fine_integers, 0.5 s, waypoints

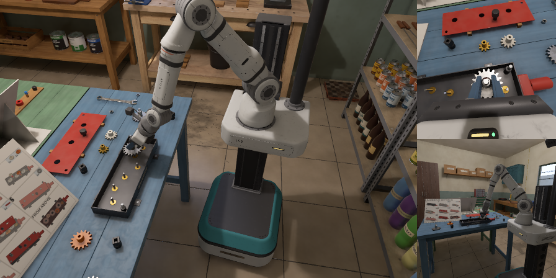R 308 -453 71, 1 -62 -79, -100 -2 0, 21. Base. Camera 1042 67 898, -70 -19 -68, -27 96 1
30778,-45258,7121,18629,-18165,6384,2085,0,0,0

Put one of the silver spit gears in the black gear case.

30861,-44819,6121,18550,-18146,6324,928,-30,1,3
